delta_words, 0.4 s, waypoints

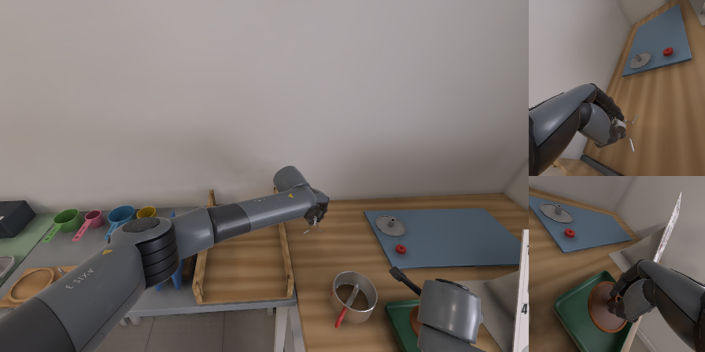R 381 577 248, 3 100 2, 92 -4 40, 8, tips 17 33 123, 24 57 124, 6 59 125, -14 42 57. L 159 562 545, 2 100 2, -75 3 -66, 9, tips 17 -32 123, 24 -57 124, 6 -58 125, -14 -43 57. Base. Camera 649, 0 59 81, 100 0 0

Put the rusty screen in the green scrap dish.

R down 2 tipaway 0 close 8t501515495i500495498m500491496r500500500 L right 0 close 9t501486496i500506498m500507497r500500500 B500500500
